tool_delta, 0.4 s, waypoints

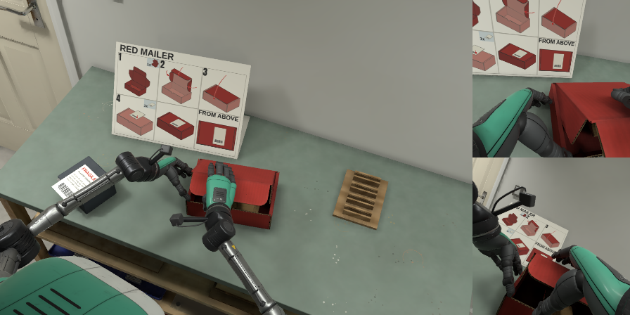R -43 1141 811, -15 79 60, 15 -58 80, 96, tips 15 -12 123, 21 106 124, 4 106 125, -13 107 122, -28 103 103. L -107 1215 873, 64 74 -21, -3 -24 -97, 96, tips 19 13 122, 21 -97 127, 4 -106 126, -12 -107 122, -28 -104 102. Base. Camera 1280, 2 78 63, 100 -3 0

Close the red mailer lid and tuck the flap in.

R503502467515505506486t500511501i500489501m500489500r500489500l500492504 L507502492500499502498t492495500i501500500m500500500l500500500 B500500500
